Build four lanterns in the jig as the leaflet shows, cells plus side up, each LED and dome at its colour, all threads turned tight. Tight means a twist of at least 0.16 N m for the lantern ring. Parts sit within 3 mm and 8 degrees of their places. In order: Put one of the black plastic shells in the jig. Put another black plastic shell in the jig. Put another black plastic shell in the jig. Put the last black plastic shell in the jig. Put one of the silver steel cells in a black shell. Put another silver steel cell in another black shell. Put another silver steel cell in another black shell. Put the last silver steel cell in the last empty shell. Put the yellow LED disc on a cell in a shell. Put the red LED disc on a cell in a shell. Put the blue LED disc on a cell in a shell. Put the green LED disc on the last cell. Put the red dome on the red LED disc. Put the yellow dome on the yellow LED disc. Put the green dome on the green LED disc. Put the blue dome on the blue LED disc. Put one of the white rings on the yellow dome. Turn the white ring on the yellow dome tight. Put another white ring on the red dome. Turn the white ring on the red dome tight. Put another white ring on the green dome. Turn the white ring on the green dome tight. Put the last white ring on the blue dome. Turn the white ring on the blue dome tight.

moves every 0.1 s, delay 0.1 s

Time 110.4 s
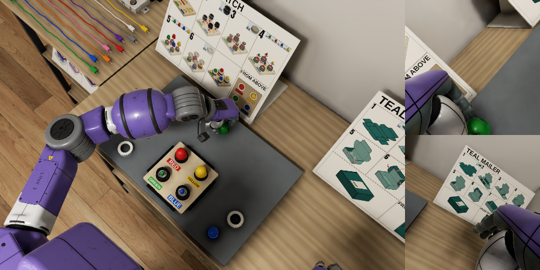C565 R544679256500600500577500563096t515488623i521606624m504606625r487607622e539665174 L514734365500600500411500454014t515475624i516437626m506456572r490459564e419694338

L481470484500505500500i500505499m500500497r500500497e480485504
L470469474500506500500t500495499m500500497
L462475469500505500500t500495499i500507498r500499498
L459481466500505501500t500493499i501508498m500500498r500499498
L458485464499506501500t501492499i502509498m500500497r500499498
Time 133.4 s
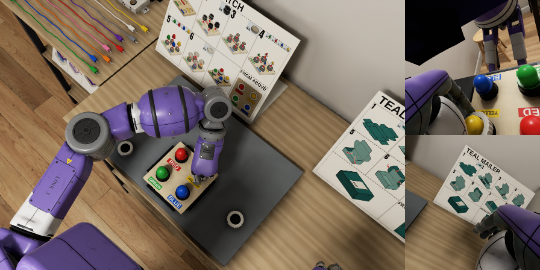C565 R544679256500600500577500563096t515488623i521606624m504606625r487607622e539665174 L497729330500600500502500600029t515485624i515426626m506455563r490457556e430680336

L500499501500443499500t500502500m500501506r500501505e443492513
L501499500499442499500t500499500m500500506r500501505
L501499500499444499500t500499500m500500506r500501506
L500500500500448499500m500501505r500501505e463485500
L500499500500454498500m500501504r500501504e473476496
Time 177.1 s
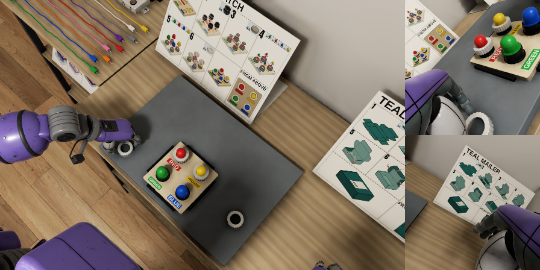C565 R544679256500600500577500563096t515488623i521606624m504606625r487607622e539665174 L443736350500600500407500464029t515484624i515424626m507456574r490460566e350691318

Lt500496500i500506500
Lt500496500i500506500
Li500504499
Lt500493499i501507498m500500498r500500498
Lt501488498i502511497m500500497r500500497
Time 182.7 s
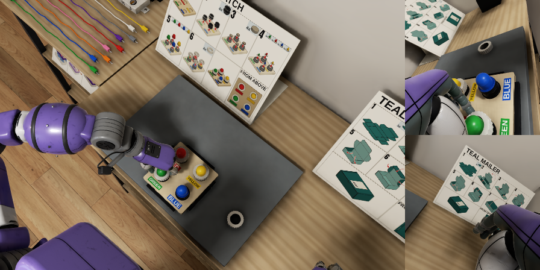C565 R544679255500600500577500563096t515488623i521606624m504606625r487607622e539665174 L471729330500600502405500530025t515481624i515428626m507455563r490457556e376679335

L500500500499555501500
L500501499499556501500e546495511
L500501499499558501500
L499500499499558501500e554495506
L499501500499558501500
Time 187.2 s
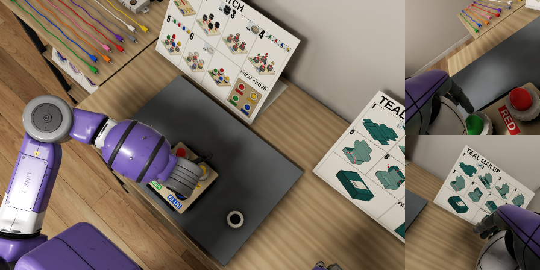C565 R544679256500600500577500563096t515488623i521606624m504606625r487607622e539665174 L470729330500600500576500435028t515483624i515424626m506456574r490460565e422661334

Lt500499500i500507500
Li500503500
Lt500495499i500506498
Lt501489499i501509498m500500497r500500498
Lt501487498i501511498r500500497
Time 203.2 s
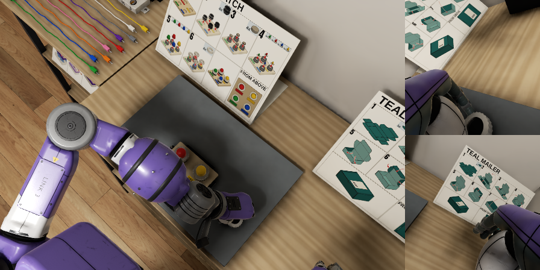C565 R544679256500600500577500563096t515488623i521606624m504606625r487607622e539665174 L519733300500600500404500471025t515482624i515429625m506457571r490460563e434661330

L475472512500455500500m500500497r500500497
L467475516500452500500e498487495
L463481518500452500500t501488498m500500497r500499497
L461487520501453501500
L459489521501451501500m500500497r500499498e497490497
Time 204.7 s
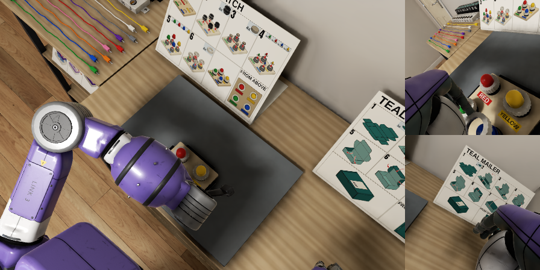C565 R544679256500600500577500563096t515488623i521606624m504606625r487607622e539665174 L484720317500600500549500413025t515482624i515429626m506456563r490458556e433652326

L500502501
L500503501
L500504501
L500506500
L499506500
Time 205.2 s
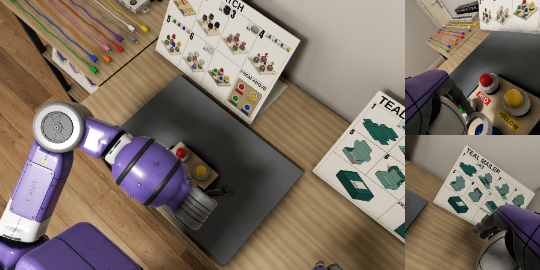C565 R544679256500600500577500563096t515488623i521606624m504606625r487607622e539665174 L484722317500600500549500413025t515482624i515429626m506456563r490458556e433653326

L500506500
L500506500
L500506500
L500506500
L500506500
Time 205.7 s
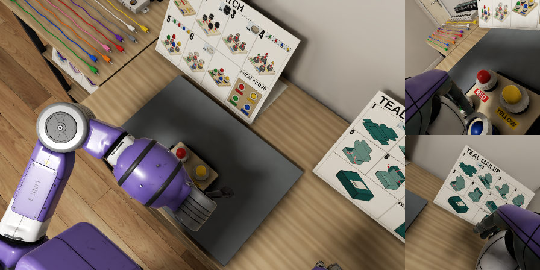C565 R544679256500600500577500563096t515488623i521606624m504606625r487607622e539665174 L484725317500600500549500413025t515482624i515429626m506456563r490458556e434654327

L500506500
L500506500
L500506500
L500506500
L500504500
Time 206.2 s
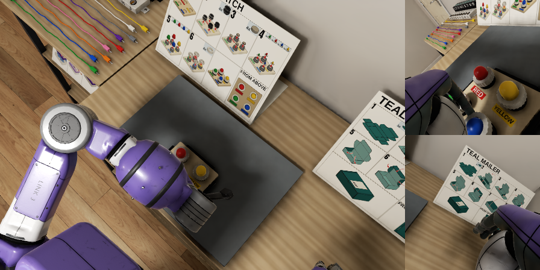C565 R544679256500600500577500563096t515488623i521606624m504606625r487607622e539665174 L484728317500600500549500413025t515482624i515429626m506456563r490458556e435656327

hold
hold
L500500500500512500500
L501501500500525500500e486495504
L501501500500539500500
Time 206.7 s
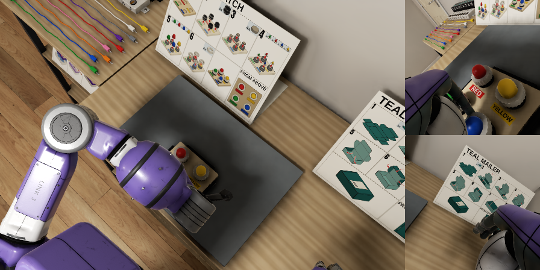C565 R544679256500600500577500563096t515488623i521606624m504606625r487607622e539665174 L484729317500600500539500408025t515482624i514428626m506456563r490458556e432655328

L501501500499548500500
L501501500499553500500e453518521
L501501500500556499500e444530523
L501501500500555499500
L500501499500554500500
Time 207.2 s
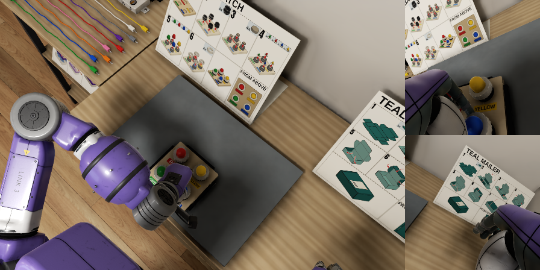C565 R544679256500600500577500563096t515488623i521606624m504606625r487607622e539665174 L485729317500600500452500413025t515482624i514429626m506456563r490458556e409664337

L500501499500553500500e449517503
L500501499499552499500
L500501500499549499500
L500501500499545500500
L501501500499542500500
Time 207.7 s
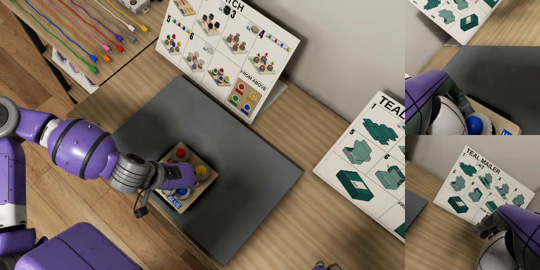C565 R544679256500600500577500563096t515488623i521606624m504606625r487607622e539665174 L485729317500600501401500486025t515482624i514429626m506456563r490458556e390671337

L501501500499543500500e501514503
L500501500500543499500t499488498i502512497m500499500r499499499
L500501500500546500500
L500501499500551500500
L500501499500553500500
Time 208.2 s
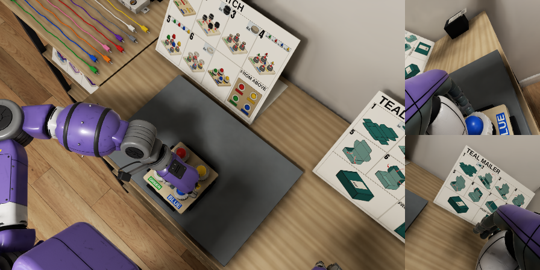C565 R544679255500600500577500563096t515488623i521606624m504606625r487607622e539664173 L485729316500600501420500560026t516482624i515429625m506455563r489457555e396677339

L499501500500555501500e545504503
L499501500500556501500
L499500500500556501500e552500496
L499501500500557501500
L499501500501556501500e549499490
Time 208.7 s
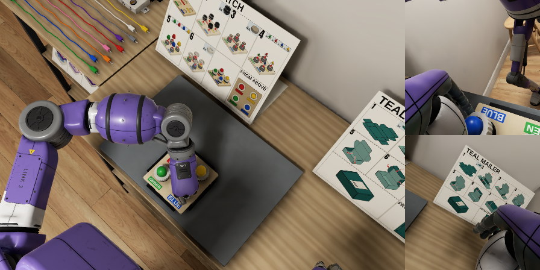C565 R544679256500600500577500563096t515488623i521606624m504606625r487607622e539665174 L484729316501600500506500600026t515482624i515429625m506455563r489457555e419679338

L500500500501542501500
L500500500501521502500
L500500500501506501500
hold
hold
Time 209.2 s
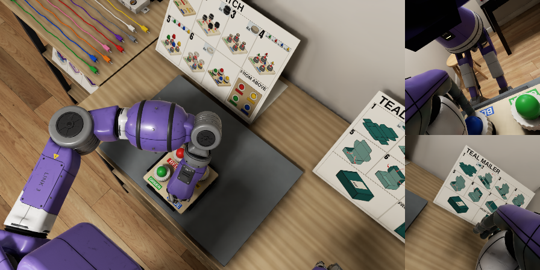C565 R544679256500600500577500563096t515488623i521606624m504606625r487607622e539665174 L484729316501600499551500586026t515482624i515429625m506455563r489457555e428679336

Lt499489498
L500500500500496501500t499495499i501506499
L501500500500491500500t500501500i500499500
L501501500500481500500
L500501500500470500500t501501500i500498500e477497506
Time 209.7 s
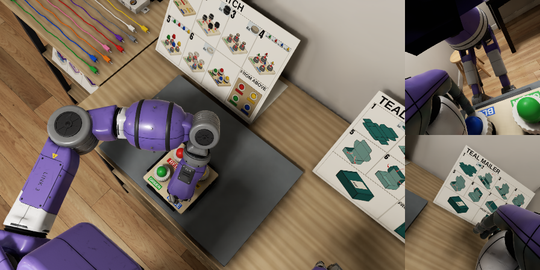C565 R544679255500600500577500563096t515488623i521606624m504606625r487607622e539665174 L484729316500600500539500592028t515484624i515427625m506455563r489457555e425679337

L500500500500459500500t500502500i500498500
L501499500500451500500t500503500i500497500
L500500500500446500500t500504500i500497500e451499506
L501499501500445499500t500501500i500496500m500501504r500502504
L501499501500447499500m500500506r501503506
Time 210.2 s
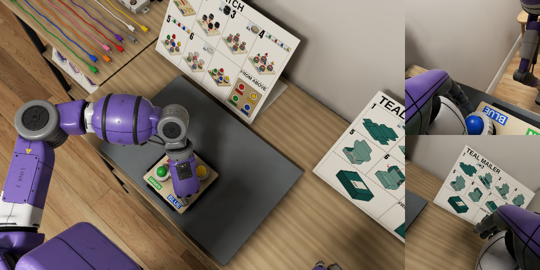C565 R544679256500600500577500563096t515488623i521606624m504606625r487607622e539665174 L485729316499600501456499590033t515487624i515423625m506455564r489457556e405678340

Re500500501 L501500500500446499500m500500506r501502507e458494497
L500500500500449499500t500499500m500500506r500501506
L500499500500454498500m500501505r500500504
L500499500500456499500r500500503
L500500500499457499500
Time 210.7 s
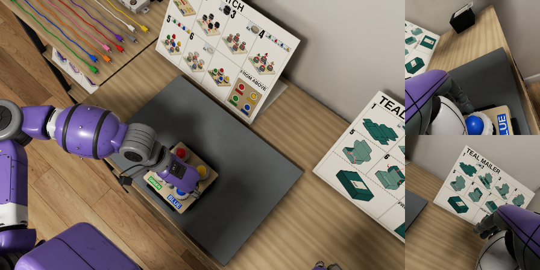C565 R544679256500600500577500563096t515488623i521606624m504606625r487607622e539665174 L485729317499600501403499524033t515486624i515421625m506456573r490460565e390675338

L501500500500456499500m500500501e501503501
L501500501500453500500
L501499501500450500500
L501499501500447500500
L500500501501447500500
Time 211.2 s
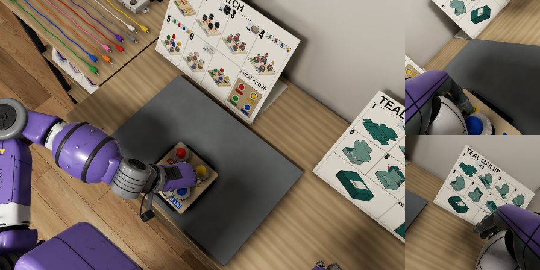C565 R544679256500600500577500563096t515488623i521606624m504606625r487607622e539665174 L485729317500600500419500442032t515486624i515421625m506456574r490460566e398674339

L500500500501447500500e555486497
L500500500501445500500e559483492
L499500500501446501500e556481487
L499501500500445502500e552473481
L499500500500445502500e547471477
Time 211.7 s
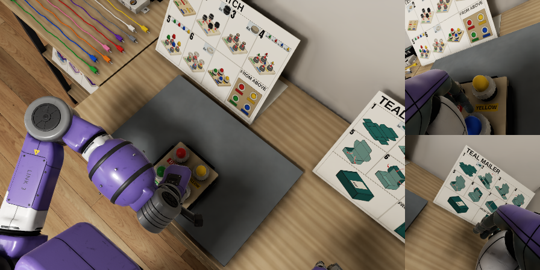C565 R544680256500600500577500563096t515488623i521606624m504606625r487607622e539665174 L485730317501600500501500400032t515486624i515421625m506456574r490460566e425665334

L499498500500445501500e539476477
L498499499500445501500e533481478
L499499499500448501500e525486482
L500499500500465501500
hold
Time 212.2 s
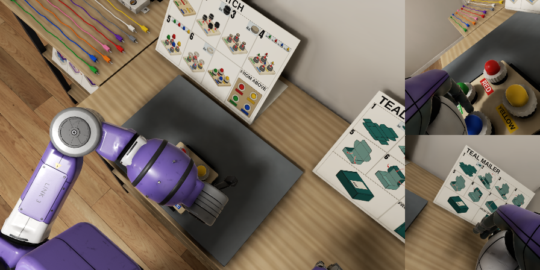C565 R544679256500600500577500563096t515488623i521606624m504606625r487607622e539665174 L485729317500600500578500437032t515486624i515421625m506456574r490460566e440657325

L499501500e502498498
hold
hold
L500500500500500500500t500498500i500502500
L500500500t500495500i500505500
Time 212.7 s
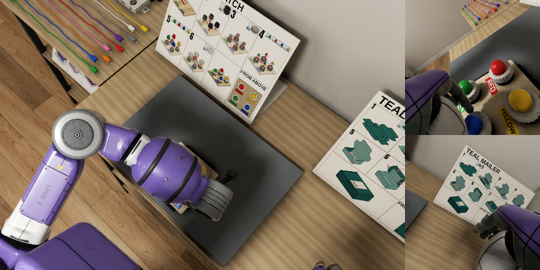C565 R544679256500600500577500563096t515488623i521606624m504606625r487607622e539665174 L484729317500600500579500439032t515486624i515422625m506456574r490460566e440656324

hold
Lt500496500i500505500
Lt500496500i500502500
Lt500498500i500503500
Lt500494499i501507499m500500498r500500498
Lt501490498i502511498m500500497r500500497
L500500500500501500500t501490498i502511498m500500497r500500497
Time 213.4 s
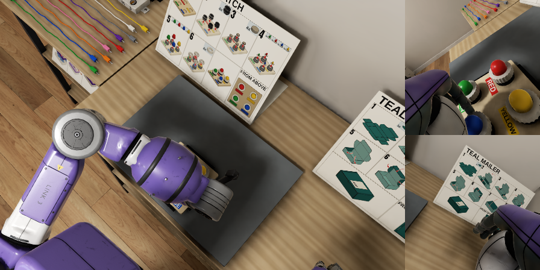C565 R544679256500600500577500563096t515488623i521606624m504606625r487607622e539665174 L484729317500600500579500439025t515481624i515426625m506456572r490460564e440656324

L500500500500510500500t501489498i501512498m500500497r500500497
L500500500500523500500m500500497r500500497
L500500500500537500500m500500497r500500497
L500500500500548500500m500500497r500500497e477492507
L501500500500553500500
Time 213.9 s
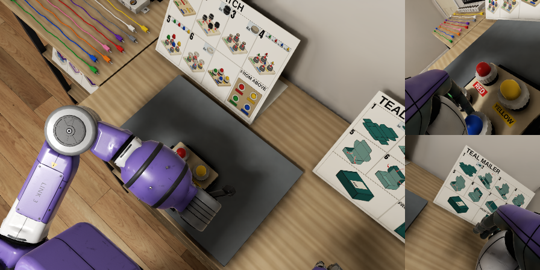C565 R544679256500600500577500563096t515488623i521606624m504606625r487607622e539665174 L484729317499600500540500408024t516480624i515427625m506456568r490459559e434654326

L500500500500554500500m500500497r500499497e461508518
L500501500500556500500e451522525
L500501500500555499500m500500497e445528523
L500500500500555499500m500499498r500499499e441531518
L500500500500556500500
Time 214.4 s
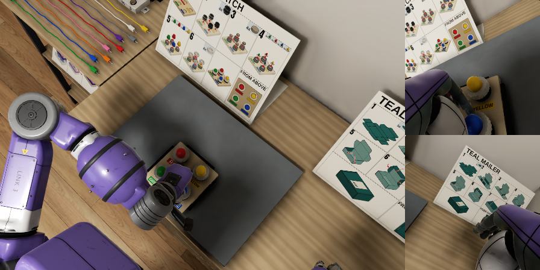C565 R544679256500600500577500563096t515488623i521606624m504606625r487607622e539665174 L485729317500600501446500416024t516480624i515427625m507456563r490458556e410664337

L500501500500554500500
L500501500499553500500
L500501501499549500500
L500501501499546500500e479507498
L501500500499543500500t499489498r500499500
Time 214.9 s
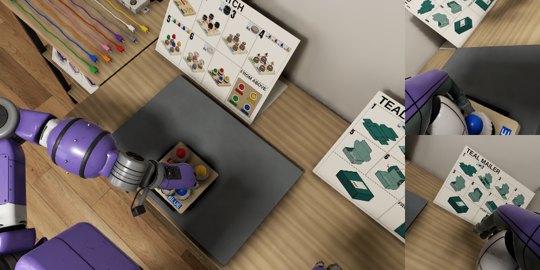C565 R544679256500600500577500563096t515488623i521606624m504606625r487607622e539665174 L484729317500600502400500493025t516480624i515427625m506455563r490458556e389672337

L501500500499541500500
L501500501499542500500e509516504
L501501501499545500500
L500501500499549500500
L500500500499552500500
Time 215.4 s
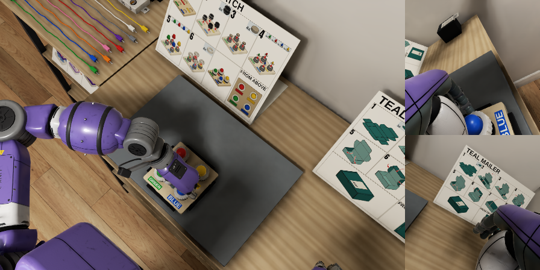C565 R544679256500600500577500563096t515488623i521606624m504606625r487607622e539665174 L485729317501600501425500566025t516480624i515427625m506455563r490457556e395678339

L500501500500554501500
L500501499500555501500
L500501499500556501500e553501496
L500501500500556501500
L500500500501557501500e551494490
